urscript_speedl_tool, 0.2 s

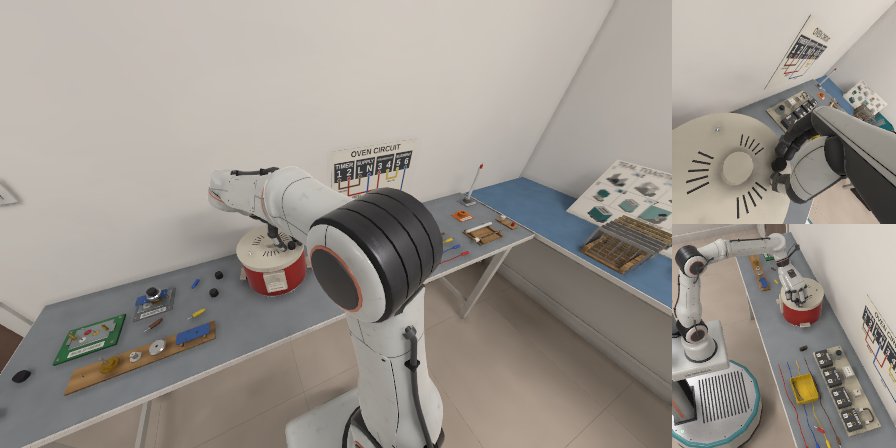R -150 506 553, 1 100 0, 74 -1 67, 33, tips 21 39 176, 34 93 178, 9 94 178, -14 58 89, -31 56 81. Camera 682, 0 61 79, 100 0 0

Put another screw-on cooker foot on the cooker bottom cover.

speedl(in_tool([0.005, -0.002, -0.064, 0.03, 0.00, -0.02]), a=5)
rq_move(193)
set_thumb([0.000, 0.000, 0.000])
set_index([0.000, 0.000, 0.000])
set_middle([0.000, 0.000, 0.000])
set_ring([0.000, 0.000, 0.012])
set_little([0.003, 0.000, 0.007])
